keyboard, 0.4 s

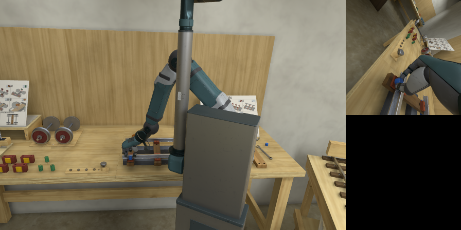R -199 702 1147, 0 96 29, -100 -2 7, 6, tips 16 33 124, 16 62 125, 6 45 63. Base. Camera 781, 1 37 93, 100 -4 0

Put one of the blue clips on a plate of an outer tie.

> z2 thumb -1 -12 3 index -2 13 3
